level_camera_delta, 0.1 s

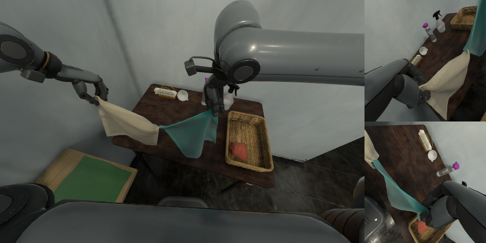R 105 297 265, 18 89 -42, -8 44 90, 0, tips 16 42 122, 24 56 124, 6 57 124, -13 53 121. L -297 299 315, -8 99 -12, -59 -15 -80, 0, tips 16 -42 121, 25 -58 124, 6 -59 123, -13 -55 121. Base. Head 3 53. Camera 1356, 0 80 61, 100 0 0

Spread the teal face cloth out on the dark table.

R500500500t502507498i500495498m500499499r500500500 L500500500500500500499t502494498i500505498m500501499r500500500 B500500500
